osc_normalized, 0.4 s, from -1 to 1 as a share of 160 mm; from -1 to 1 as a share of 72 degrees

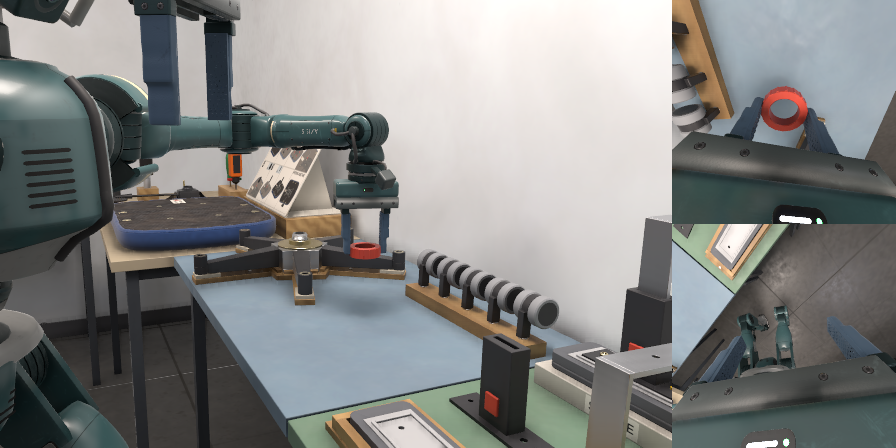R 358 -212 385, 0 0 -100, 0 -100 0, 110. L 443 383 132, 0 0 -100, -97 -26 0, 55. Base. Camera 539 -689 391, -13 97 -20, 99 14 1

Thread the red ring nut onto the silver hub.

[0.000, 0.000, 0.000, 0.000, 0.000, 0.000, -1.00, -0.322, 0.509, 0.005, -0.004, 0.001, 0.197, 0.18, 0.000, 0.000, 0.000]
